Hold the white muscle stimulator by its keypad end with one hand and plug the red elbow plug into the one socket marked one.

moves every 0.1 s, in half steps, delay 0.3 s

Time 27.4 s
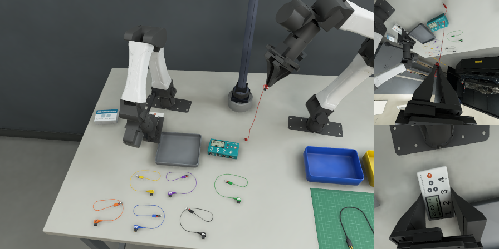C552 R449727432502593538600500493060 L550660408440574469551505414007

R457490485506446501500
R459498488508446501500
R465508493506456501500
R474516495504468502515
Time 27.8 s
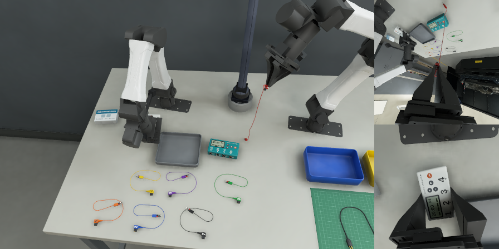C552 R446726429497594534600501505060 L550660408440574469551505414007

R481516494
R488512497501486502500
hold
hold
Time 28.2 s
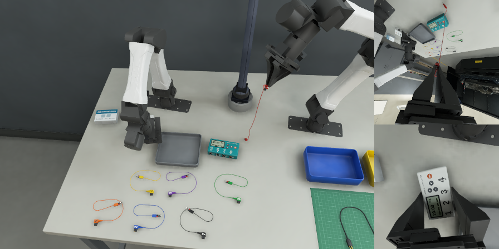C552 R442727428491593536597500523075 L550660408440574469551505414007

R492502503489496498500
R491500512478498497500
R489498523463498490500
R489498528452496486500
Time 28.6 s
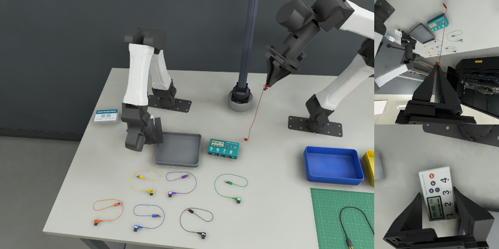C552 R441728428490593536596500527075 L550660408440574469551505414007

R490502527450494482500
R491508522449492481500
R492510516455490483500
R494510509462488486500
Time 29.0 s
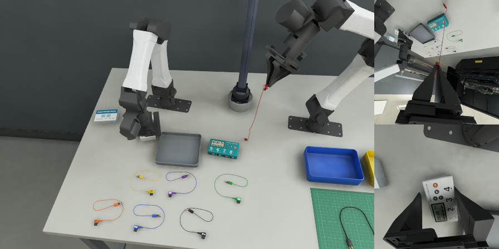C552 R440727433492598520597503524075 L550660408440574469551505414007

R498508501473486490500
hold
hold
hold
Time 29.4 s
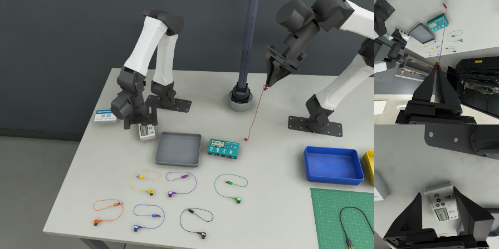C552 R438727437498600500597502523075 L550660408440574469551505414007

R505508494492494496500
R506514495489494496500
R508514497489494496500
R505510494490494497500
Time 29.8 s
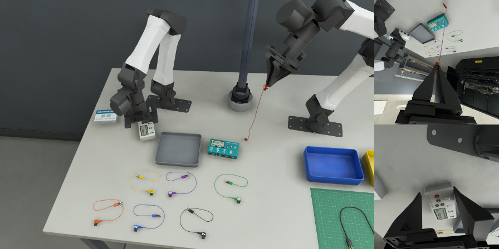C552 R438728437500600495596501527075 L550660408440574469551505414007

hold
R503504490494496499460
R503502490494496499460
R504502492496498498460
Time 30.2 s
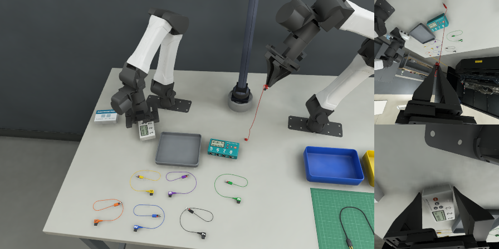C552 R439729437501600492596501528075 L550660408440574469551505414007

R505502496498500497490
R505502496498500497490
R505502496498500497490
hold
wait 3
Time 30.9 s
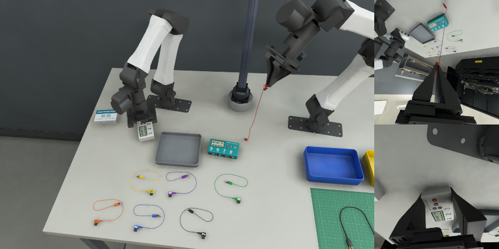C552 R439729437500600491596502529060 L550660408440574469551505414007

hold
R504472495 L502524503502500496500
R506442491498498494500 L499550506502502493500
R520416470502498489500 L494578509506506491500
R546410451507496480500 L486592511507508492500
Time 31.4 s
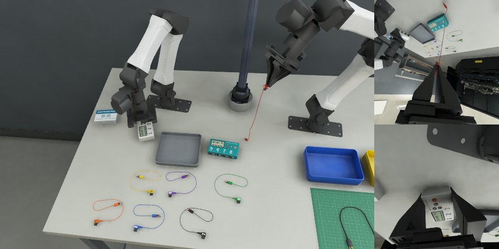C552 R439729437500600491596502529060 L550660408440574469551505414007

R581426435517498465500 L477598512508512494500
R612444430523502453500 L471602514509514496500
R640462441527506445500 L466602518508514497500
R662470460530506440500 L461600521507514500500
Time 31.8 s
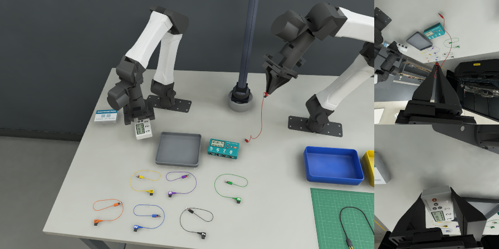C552 R438719431501599488595503532060 L551671409446579471550503414007

R676476489531508437500 L451590521506512501500
R681478513531508437500 L443580517
R685482535531508437500 L438562511
R686486549529508439500 L442546506
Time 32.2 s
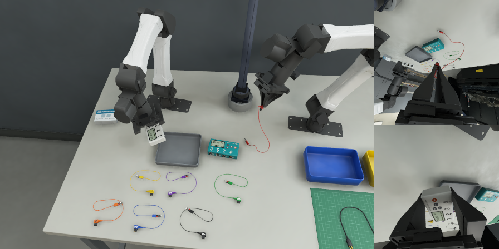C552 R453713419521598498591481536060 L550688411451584477546503411007

R683494559529508441500 L451524501
R678500560526508441500
R672502557523510443500 L476500501502500509500
R665502555521510445500 L486498501
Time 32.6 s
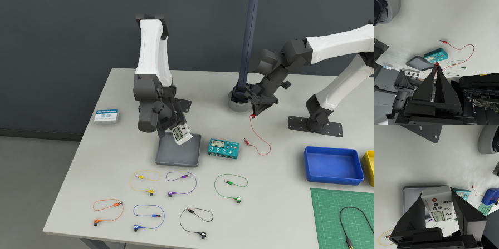C552 R478712422545588512582453534060 L545700413452586480543503410007

R656506549518510447500
R641514540516508451500
R611520522512508459500
R582524504
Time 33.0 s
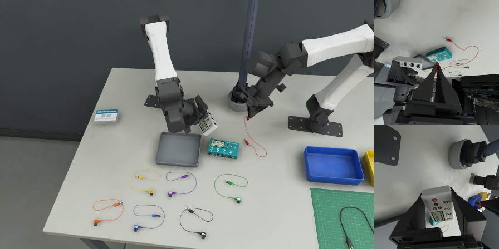C552 R501714434563574524569433527060 L541701413449584480543504410007

R555522487
R537520483
R524520482
R512524486
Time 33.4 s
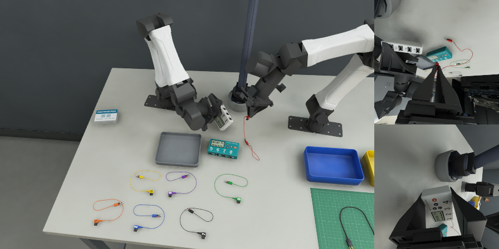C552 R516720442574561529558421520060 L541701413449584480543505410007

R506522491500506500500
hold
hold
hold
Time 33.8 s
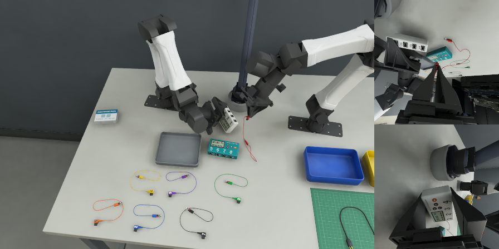C552 R521722440580554528549416521060 L541701413449584480543505410007

hold
L480502503503506500500
L461504504507510500500
L440510510510516497500
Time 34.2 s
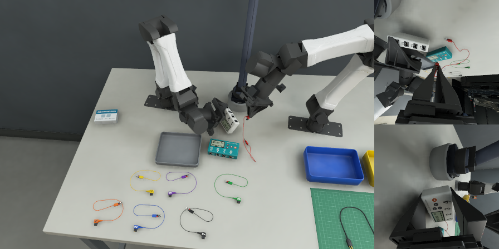C552 R522722440581551528547414522060 L541701413449584480543505410007

L430514517513518498500
L443522530
L467528542507508500500
L494530542
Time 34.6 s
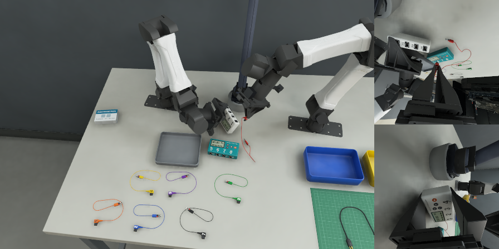C552 R522722440581551528547414522060 L538702413451585483541506409007

L511532534502498503500
L513530520
L504524509
L494516502
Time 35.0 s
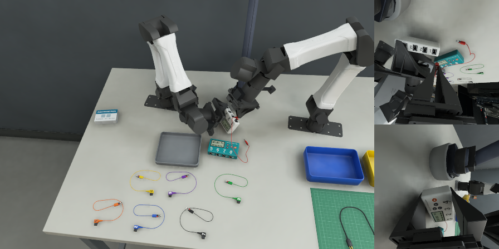C552 R522722440581551528547414522060 L532706418452587490535508407007

L489508498499496506500
hold
hold
hold
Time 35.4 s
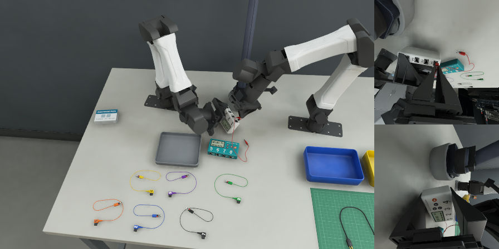C552 R522722440581551528547414522060 L535711421453588491535509407007

hold
hold
hold
hold
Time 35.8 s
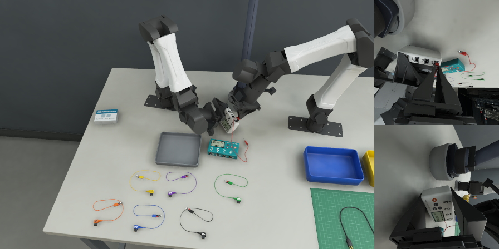C552 R522722440581551528547414522060 L534712421452587490536509407007

hold
hold
hold
hold
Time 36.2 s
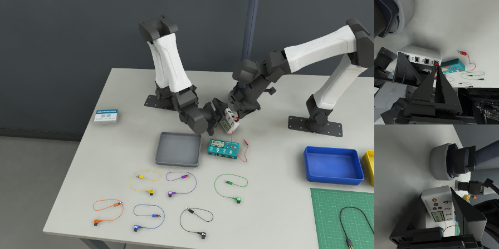C552 R522722440581551527547414522060 L534712421451587490536509407007

hold
hold
hold
hold
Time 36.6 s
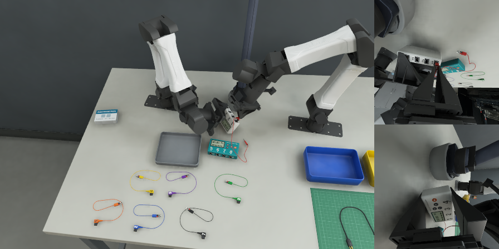C552 R522722440581551527547414522060 L534712421451587490536509407007

hold
hold
hold
R492516499
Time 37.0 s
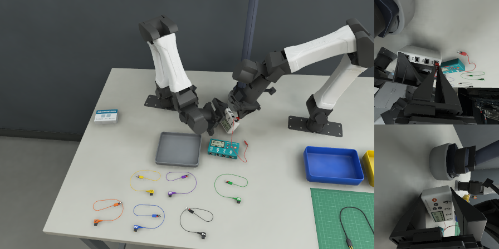C552 R522722440581551527547414522060 L534712421451587490536509407007

hold
hold
hold
hold
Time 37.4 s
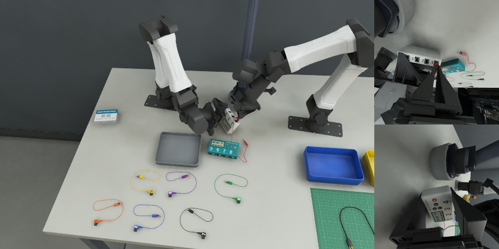C552 R522722440581551527547414522060 L534712421451587490536509407007

hold
hold
hold
hold
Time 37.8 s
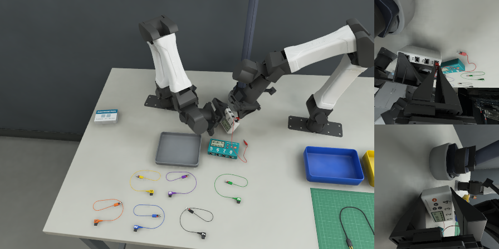C552 R522723440581551527546414522060 L534712421451587490536509407007

hold
hold
hold
hold
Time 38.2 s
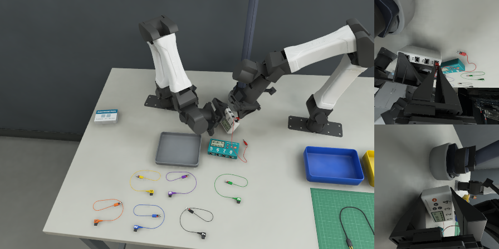C552 R522723439581551527546414522060 L534712421451587490536509407007

hold
hold
hold
hold
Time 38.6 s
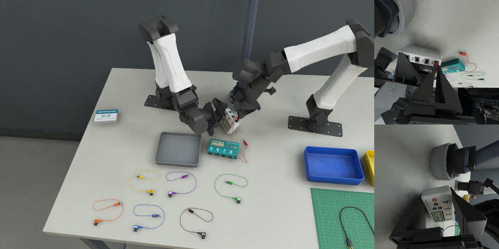C552 R522723439581551527546414522060 L534712421452587490536509407007

hold
hold
hold
hold
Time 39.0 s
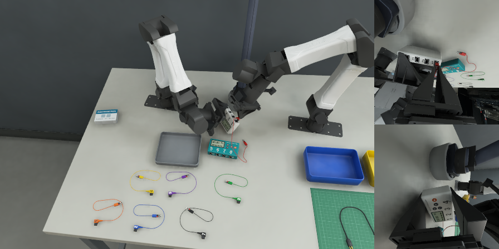C552 R522723439581551527546414522060 L534712421452587490536509407007

hold
hold
L496500498498500497500
L496500498495502494500
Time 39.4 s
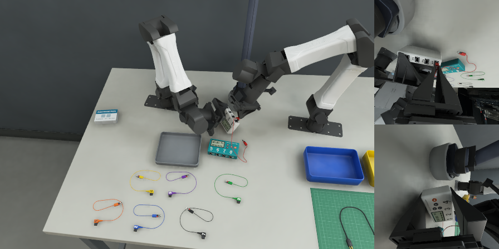C552 R522723439581551527546414522060 L534712421452587490536509407007

L493500498495504496500
L493504498496502498500
L495506496497502500500
L494506495
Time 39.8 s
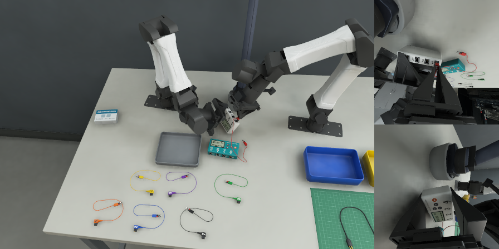C552 R522723439581551527546414522060 L533712421452587490535509407007

hold
L492502499
hold
hold
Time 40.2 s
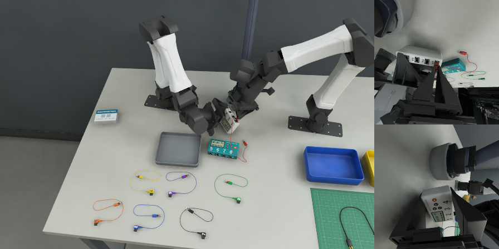C552 R522723439581551527546414522060 L533712421453588489535507407007

hold
hold
hold
hold
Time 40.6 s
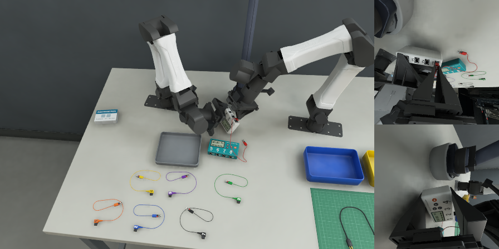C552 R522723439581551527546414522060 L533712421453588489535507407007

hold
hold
hold
hold
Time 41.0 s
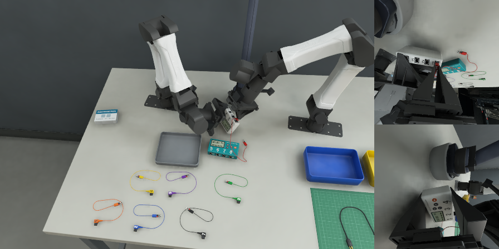C552 R522723439581551527546414522060 L533712421453588489535507407007

hold
hold
hold
L489502498501500504500
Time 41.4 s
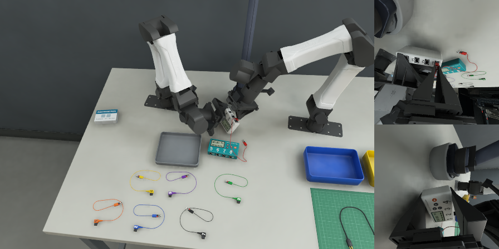C552 R522723439581551527546414522060 L533712421453588489535507407007

L483504497
L479508495500500507500
L475510496499500508500
L474510495
L474510495497500510500
hold
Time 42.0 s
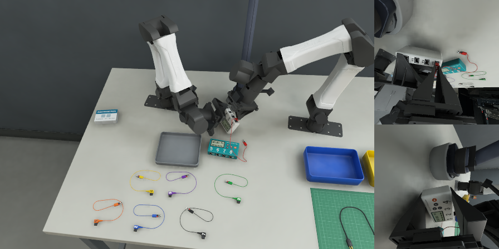C552 R522723439581551527546414522060 L532713420453588489535507407007

hold
L478502497
hold
hold
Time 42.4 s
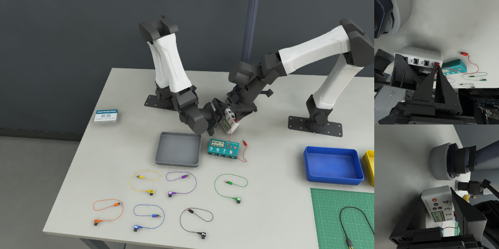C552 R522723439581551527546414523060 L532714420453588489535507407007

L483500497498498507500
L490498497498496504500
L499494498498496501500
L508492501500496497500
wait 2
L502498499500498500500
L493504498
L493504498500498503500
hold
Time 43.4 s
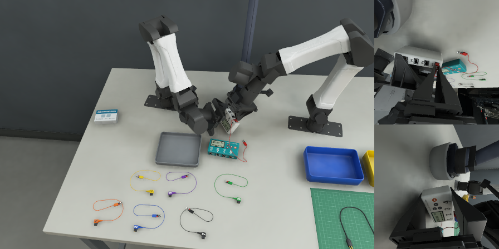C552 R522723439582551527546414523060 L532713421453588489536507407007

L493502500500500503500
hold
hold
L493500498500500503517
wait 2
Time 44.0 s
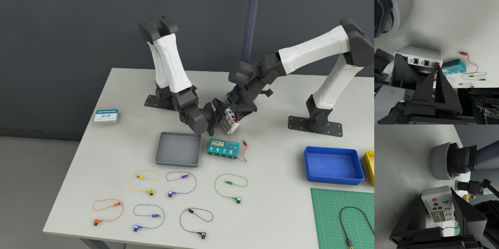C552 R522723439582551527546414523060 L532714420453588488536507407007

hold
L498496501
L507486502
L515468504500500500504
L528446507
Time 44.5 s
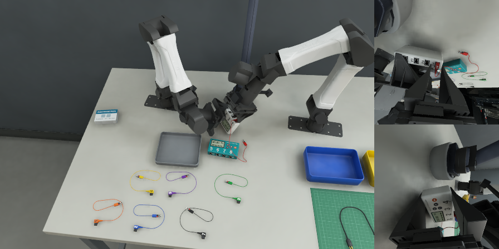C552 R522723439582551527546414523060 L531714420453587488536507407024

L533446508
L532462506499498496500
L530486503
hold
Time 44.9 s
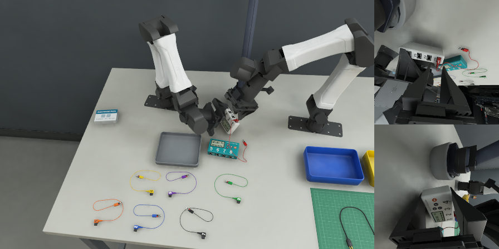C552 R522723439582551527546414523060 L532708421450586489535508407028

hold
hold
hold
hold
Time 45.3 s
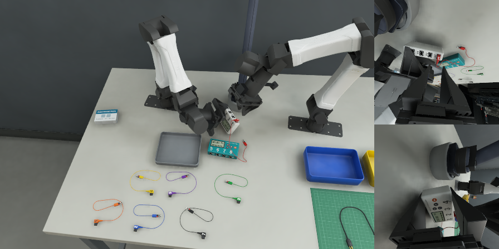C552 R522723439582551527546414523060 L535705422451587489535507407028

R493478500 L514482492501494502503
R490440500504508515500 L521464482499488506507
R483392497496512515500 L527446463498478511500
R470358500489514516500 L532438442498470514503
R449340505484518519500 L532444426496464515500
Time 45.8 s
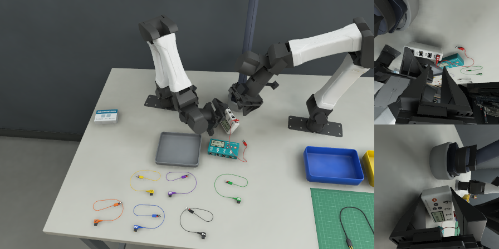C552 R522722439581553526548415523060 L536704421451586488536508407035

R430336510482522523500 L533450421496464515500
R415338516479524525500 L529462429498468514500
R407346516477524529500 L524470438498474511500
R396376495469524533500 L515480459499484508500
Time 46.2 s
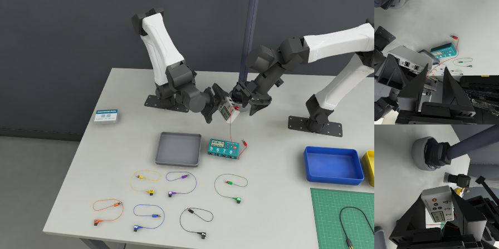C552 R520699434582557511551420532060 L539695413445581481547511413038

R384412464462528536500 L509488478500492503503
R366460433454528542500
R354494414449524545500
R345512408447520549500
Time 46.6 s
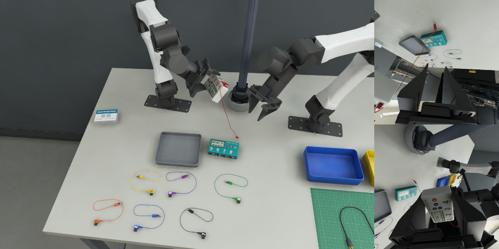C552 R509673431577563488562431538060 L542691404444578472559513420038

R339514410448514554500
R332508420451512558500
R324502434455510563500
R316496450462510566500
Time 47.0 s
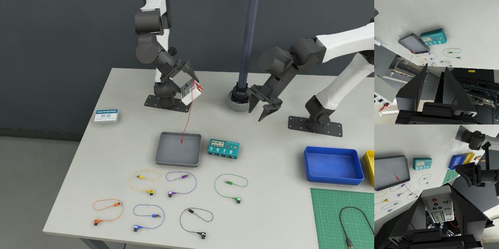C552 R488671418558571459581454536060 L542690403443577471559514420041

R308490466467510569500
R306484487475508573500
R307482508485506573500
R310496526498504568500
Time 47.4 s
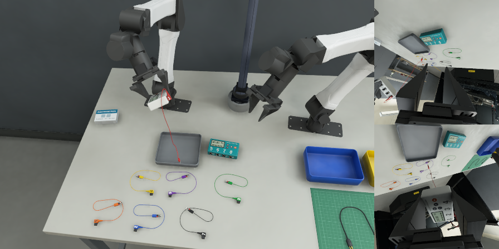C552 R462672409532574441594484530060 L542690403443577471559514420041

R317520538514502559500
R343566539536496538500
R377608539553492518500
R433638544562490504500
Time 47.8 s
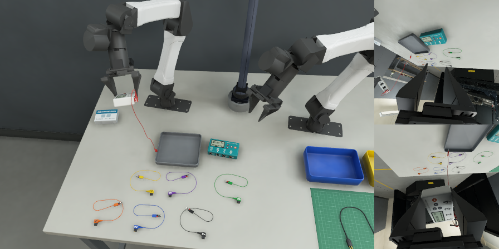C552 R435671411503577436597513520060 L542690403443577471559514420041

R487648560562492499500
R539642576553496501500
R571634582544498502500
R583626583538502504500
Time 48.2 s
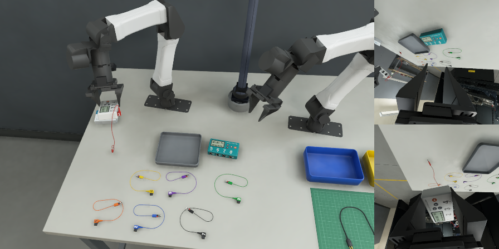C552 R419687417500590456596513526060 L542690403443577471559514420041

R582620574532504503500
R563612558525508507500
R541602542516508508500
R517582520
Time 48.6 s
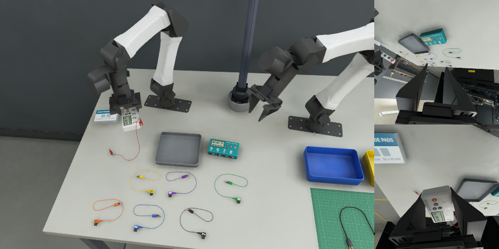C552 R432708430505598480595501533060 L542690403443577471559514420041

R500564500
R489546488
R484534482493506508500
R487522482
